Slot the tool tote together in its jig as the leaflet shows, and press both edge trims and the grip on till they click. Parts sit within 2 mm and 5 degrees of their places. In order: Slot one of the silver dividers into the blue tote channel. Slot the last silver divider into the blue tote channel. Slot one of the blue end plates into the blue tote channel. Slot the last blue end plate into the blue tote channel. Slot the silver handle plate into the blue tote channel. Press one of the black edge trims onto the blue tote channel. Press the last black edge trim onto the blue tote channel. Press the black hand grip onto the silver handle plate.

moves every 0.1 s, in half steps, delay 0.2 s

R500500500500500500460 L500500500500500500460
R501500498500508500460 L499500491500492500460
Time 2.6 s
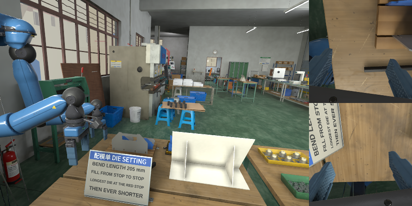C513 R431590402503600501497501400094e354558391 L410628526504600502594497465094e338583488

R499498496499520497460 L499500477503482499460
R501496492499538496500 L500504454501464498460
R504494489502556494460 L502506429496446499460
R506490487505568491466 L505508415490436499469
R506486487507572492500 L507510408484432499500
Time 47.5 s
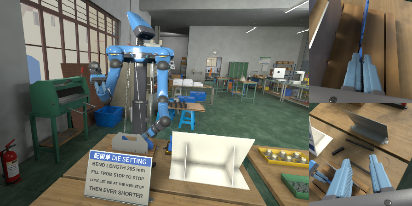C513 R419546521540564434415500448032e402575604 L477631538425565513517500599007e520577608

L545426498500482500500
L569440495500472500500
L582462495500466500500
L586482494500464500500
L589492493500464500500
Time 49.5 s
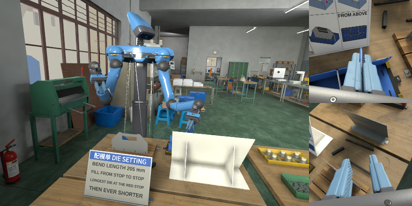C513 R419546521540564434415500448032e402575604 L564609531461565434414500551007e541588634

L591504498499464497500
L585512498499466497500
L559522498500476500500
L534524500500486500500
L513516500
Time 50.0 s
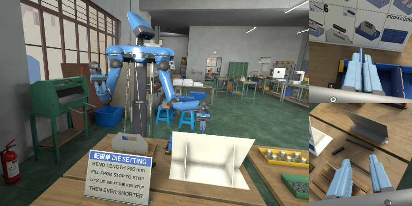C513 R419546521540564434415500448032e402575604 L588611531484564425402500521007e546587634

L502506501
hold
hold
L498502499
L498506499
L498510499
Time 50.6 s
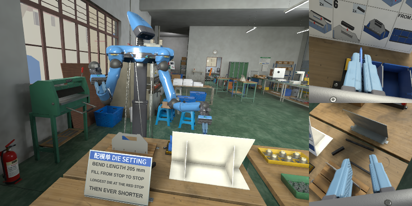C513 R419546521540564434415500448032e402575604 L591614530487565425401500517007e546587634

L500514500
L499516502
L499516502
L500522500
L500530500
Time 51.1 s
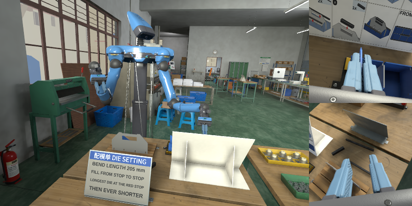C513 R419546521540564434415500448032e402575604 L591617530487565425401500517007e546587635

L499532502
L499532502
L500526500
L500522500
L499520502
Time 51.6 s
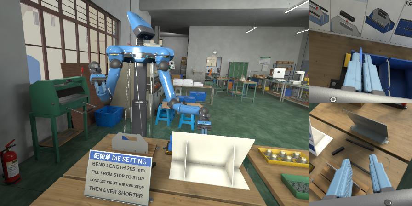C513 R419546521540564434415500448032e402575604 L591626530487564425401500517007e546588635

L499520502
L499518502
L500516500
L500514500
L499508502
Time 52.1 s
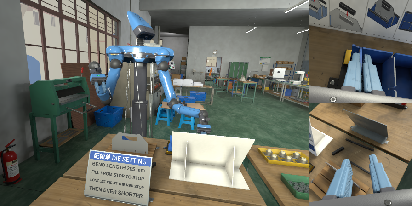C513 R419546521540564434415500448032e402575604 L591632530487564425401500517007e546587635

L499504502
hold
hold
hold
L499502502500500500516
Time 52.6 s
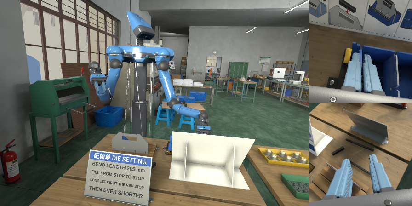C513 R419546521540564434415500448032e402575604 L591633530487564425401500517007e546587635

L499500502
L499498502
hold
L500498500
hold
hold
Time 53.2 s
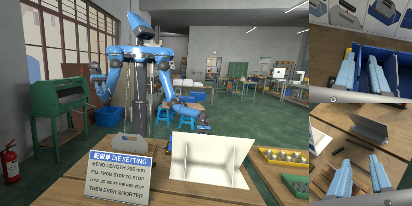C513 R419546521540564434415500448032e402575604 L591633530487564425401500517023e546587635

hold
L499482502
L498460506500500500509
L484438510500506500500
L464428513500512500500
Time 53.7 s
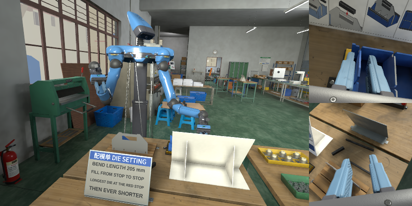C513 R419546521540564434415500448032e402575604 L590631531487564425401500517023e546588635

L431444511500520500500
L403468508502528501500
R500500500 L388486508502532501500
L386496507502534501500
L387500505502534501500
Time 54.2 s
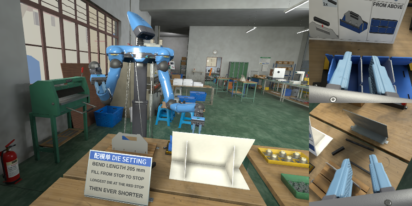C513 R419546521540564434415500448032e402575604 L573617534475565428406501533032e541590638

L389500506500534500500
L386502507500534500500
L388500508502534501500
L390498508502534501500
L390500508500534500500
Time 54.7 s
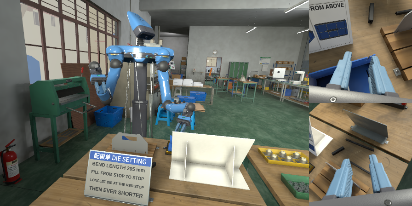C513 R419546521540564434415500448032e402575604 L542617535455566440421501561032e533592640

L388500508500534500500
L390500508500534500500
L391500511500534500500
L391500511500532500500
L392498509499532502500
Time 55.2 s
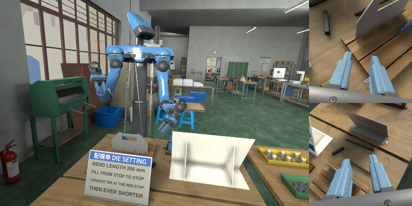C513 R419546521540564434415500448032e402575604 L512617538439567458444501583032e527593638

L392498509501534503500
L394498509502534501500
L394498509500532500500
L394498509499532502500
L394500509499532502500
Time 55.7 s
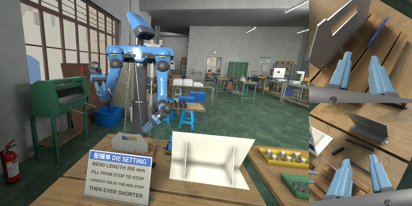C513 R419546521540564434415500448032e402575604 L482617540428567480473500596032e521591632

L394500509499532502500
L396500510499532502500
L400508509499532502500
L409516508500528500500
L437524507500520500500
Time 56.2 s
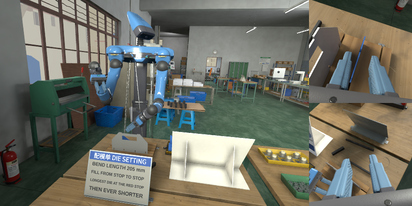C513 R419546521540564434415500448032e402575604 L455618543425566500501500600032e512585621

L467528504499510502500
L489518501
L500504500500500500500
hold
hold
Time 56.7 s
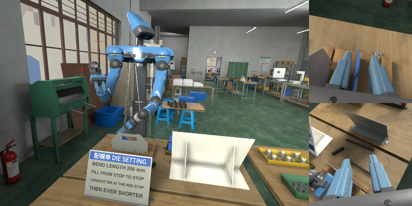C513 R419546521540564434415500448032e402575604 L440623544425565512517500599032e505580614

L496510501
L491520501
L487534502
L487542502
L489538503
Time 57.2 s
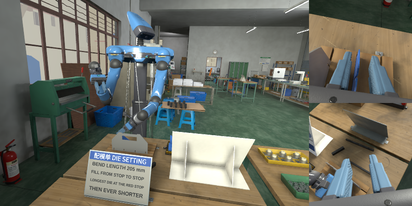C513 R419546521540564434415500448032e402575604 L439626544425565513517500599032e504579614

L491526501
L496512501
hold
hold
L499500502500500500468
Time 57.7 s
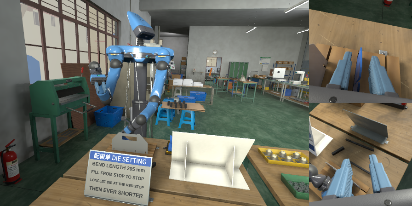C513 R419546521540564434415500448032e402575604 L436634545425565513517500599032e503578612

hold
hold
hold
hold
hold
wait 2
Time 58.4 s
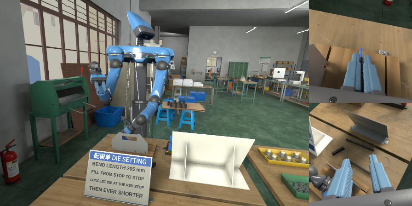C513 R419546521540564434415500448032e402575604 L436634545425565513517500599007e502578612

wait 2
L502482501
L504462499500498500500
L518440497500492500500
L537430497500484500500
L558442498500474500500
L573462496500466500500
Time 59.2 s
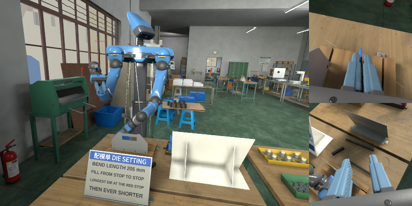C513 R419547521540564434415500448032e402575604 L437629545425566511515500599007e504580615

L579478496500462500500
L580486495500462500500
L580490495500462500500
L580490495500462500500
L580490495500462500500
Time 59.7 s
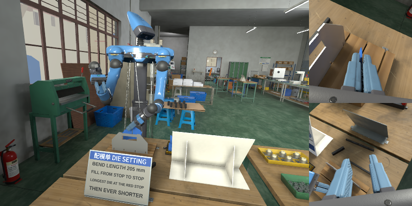C513 R419546521540564434415500448032e402575604 L455617543426566489486500599007e513589629

L580490495500462500500
L582490495500464500500
L582490495500464500500
L583490496500462500500
L583490496500462500500
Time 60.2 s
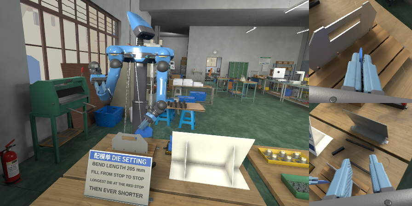C513 R419546521540564434415500448032e402575604 L480614542435566461449500586007e518594642

L583492498500462500500
L583490496500462500500
L583490496500462500500
L583490498501462498500
L583492498499462497500
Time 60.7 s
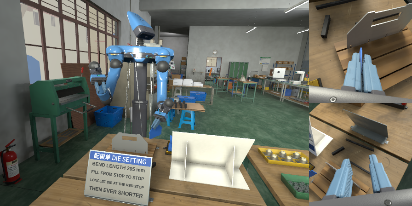C513 R419546521540564434415500448032e402575604 L503611540453566441421499562007e521596651

L585494498498462499500
L584500500500462500500
L578506498500466500500
L557518500498474499500
L534526500498484499500
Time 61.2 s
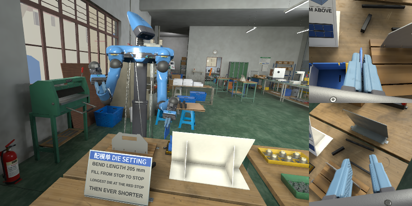C513 R419546521540564434415500448032e402575604 L527610540477566428405500530007e521597655

L515518501
hold
hold
hold
hold
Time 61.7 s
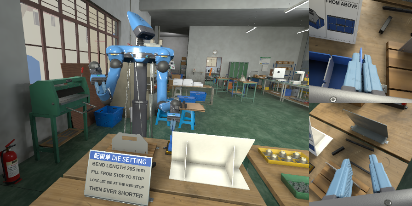C513 R419546521540564434415500448032e402575604 L535614539487565425401500517007e521597657

L500502500502498501500
L502506501
L501510503
L499514502
L500516500
L500518500
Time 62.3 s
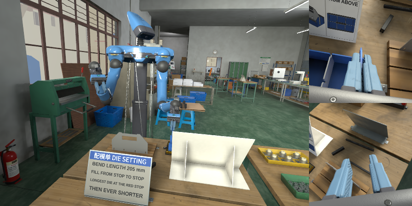C513 R419546521540564434415500448032e402575604 L536615539487566425401500516007e521597658

L499522502
L499528502
L500532500
L500532500
L499528502
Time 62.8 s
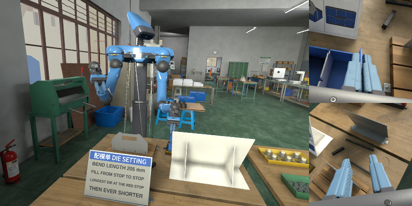C513 R419546521540564434415500448032e402575604 L535622539488566425401500516007e521597659

L499524502
L499520502
L499520502
L500518500
L500516500
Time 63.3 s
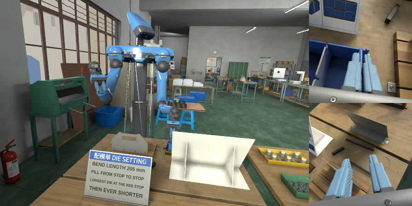C513 R419546521540564434415500448032e402575604 L535630539488565425401500516007e520597660

L499512502
L499510502
hold
hold
hold
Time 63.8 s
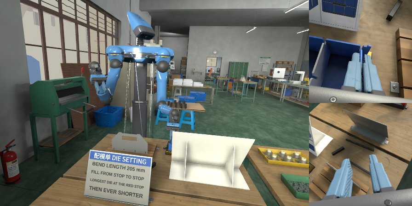C513 R419546521540564434415500448032e402575604 L535633539488565425401500516007e520597660

L500502500500500500516
L500500500
hold
L500498500
hold
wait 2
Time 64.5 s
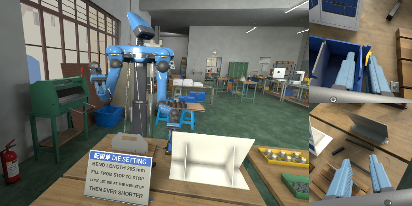C513 R419546521540564434415500448032e402575604 L535634539488565425401500516023e520597660

hold
hold
R511500499500496500500 L501482503
R525502500502488501500 L502462507
R542508499502480501500 L508440513500498500500
R555514499503472499500 L520424523500494500500
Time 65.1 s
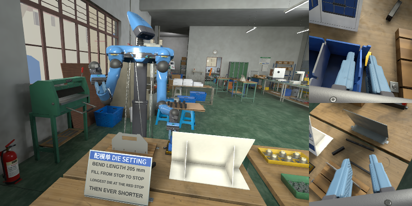C513 R420546521541564435415500447032e402575604 L535632540488565425401500516023e520597660

R563518500503468499500 L539424536502490501500
R566520498503466499500 L556434548502486501500
R566522498503466499500 L569446554503484499500
R565524500503466499500 L574454558503482499500
R565524500502466501500 L576456558502480501500
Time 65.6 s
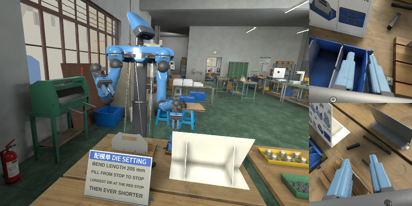C513 R435551520557565449432502427032e406573602 L543614548493566425400500509023e520597663

R563524500502468501500 L577458559502480501500
R563524500504468499500 L577460559502480501500
R563524500504466499500 L577460559502480501500
R559524500502468501500 L577460559503480499500
R557522500502470501500 L577460559503480499500
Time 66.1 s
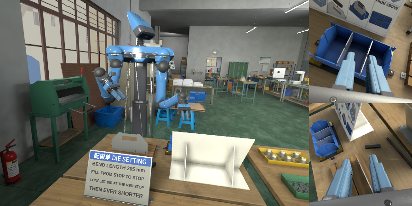C513 R453558520570566472459505409032e411569598 L564601564506567426400499491023e519597666

R542516499502478501500 L577458561500480500500
R527510500500486500500 L577458561500480500500
R512504502500492500500 L577458561500480500500
L577458561501480498500
L576460558503480499500
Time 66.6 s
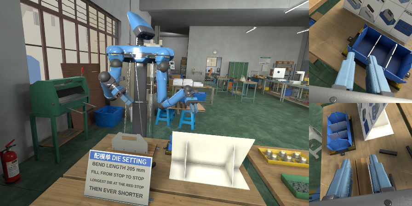C513 R466563519574566491482506402032e417564594 L585590580519567429404500473023e523597662

L570462555502482501500
L555470543500486500500
L537482529500490500500
L519490513
L505496504
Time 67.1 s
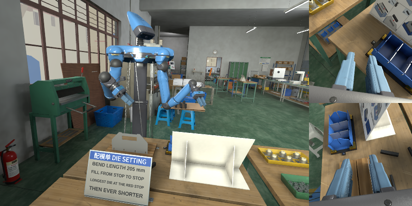C513 R466563520574567492483506402032e417564593 L604580595531568433409500458023e534596659

hold
hold
hold
hold
R502502501 L500502500
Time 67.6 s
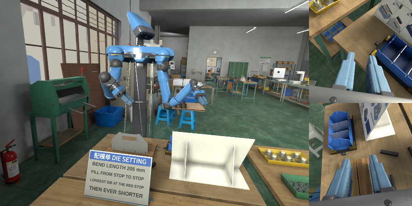C513 R466563520574566492483506402032e417564593 L606578597532568434410500456023e536595658

R500510500e500512500 L500510500e500512500
R499522502e500526500 L500522500e503526499
R500534500e500536500 L500534500e503536499
R500542500e499542502 L500542500e497540501
R500550500e499546504 L500550500e491542503
R500550500e499544504 L500548500e492542504
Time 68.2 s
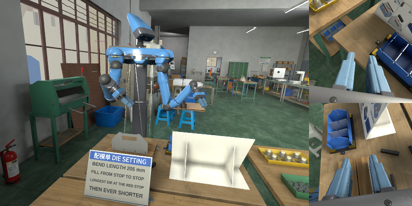C513 R466568520574567492483506402032e417569594 L606583597532568434410500456023e536600658

R500542500e499542502 L499542502e497540501
R499538502e500540500 L499540502e500540500
R499536502e500540500 L500536500e503540499
R500538500e500540500 L500536500e503540499
R500538500e500540500 L500540500e500540500
